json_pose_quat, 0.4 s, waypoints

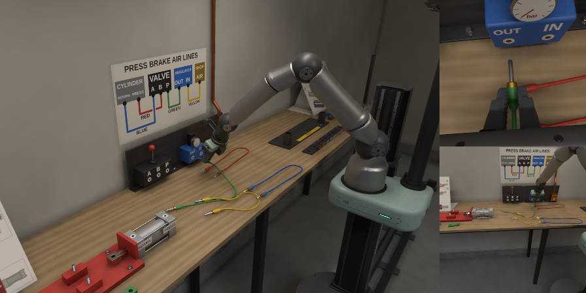R 276 -583 916, 0 -49 -87, -100 0 0, 12. Camera 1304 294 1598, -71 -56 -42, -62 78 2
{"arm": {"position": [0.276, -0.583, 0.916], "rotation": [0.178, 0.684, -0.684, 0.179], "gripper": 0.012}}

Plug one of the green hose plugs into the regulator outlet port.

{"arm": {"position": [0.276, -0.594, 0.908], "rotation": [0.178, 0.684, -0.684, 0.180], "gripper": 0.000}}
